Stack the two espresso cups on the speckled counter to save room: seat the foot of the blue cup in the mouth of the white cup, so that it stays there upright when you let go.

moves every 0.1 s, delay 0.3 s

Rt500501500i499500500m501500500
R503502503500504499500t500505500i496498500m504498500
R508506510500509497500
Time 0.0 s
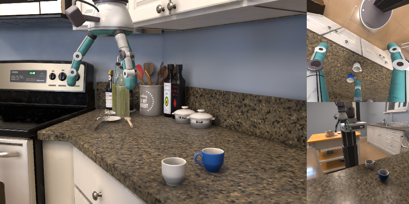C508 R481511383499600500450500586119t500431623i559534623m441534623e441413381

R513511518501515495500t500504500i496498500m504498500
R518514524502521494500t500503500i496498500m503498500
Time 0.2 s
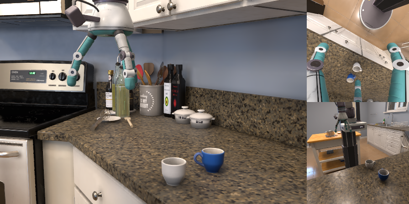C508 R481511383500600500452500588119t500433623i558533623m442533623e442413382

R522516528503525493500t500503500m504498500
R524518532505528492500t500503500i498499500
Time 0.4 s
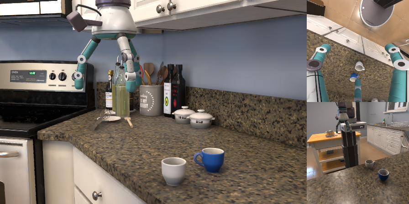C508 R484513387503600500461501592113t500437623i555532624m445532624e444414383

R524519534507530492500t500502501i496497501m504498501
R524518535508531493500t500512502i482490502m517490502
